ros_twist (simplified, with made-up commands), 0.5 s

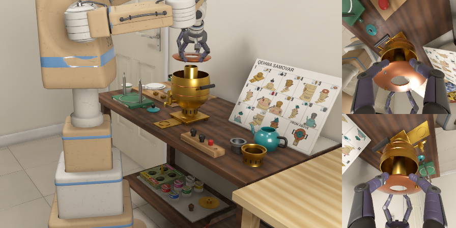R 434 47 1070, 7 49 -87, -99 15 0, 44, tips 0 -31 146, 0 30 146. L 456 213 1071, -3 -23 -97, 99 -13 0, 45, tips 0 32 146, 0 -30 146. Base. Camera 100 -1449 1392, 15 93 -34, 99 -16 1

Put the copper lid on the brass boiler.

right_twist: {linear: {x: 0.000, y: -0.003, z: -0.035}, angular: {x: -0.01, y: 0.00, z: 0.01}}
right_gripper: {position: 0.030}
right_thumb: {thumb_x: 0.000, thumb_y: 0.000, thumb_z: 0.000}
right_index: {index_x: 0.000, index_y: 0.004, index_z: 0.000}
left_twist: {linear: {x: -0.002, y: -0.003, z: -0.036}, angular: {x: 0.01, y: 0.00, z: 0.02}}
left_gripper: {position: 0.029}
left_thumb: {thumb_x: 0.000, thumb_y: -0.007, thumb_z: -0.001}
left_index: {index_x: 0.000, index_y: 0.009, index_z: -0.002}
cmd_vel: {linear: {x: 0.000, y: 0.000}, angular: {z: 0.000}}
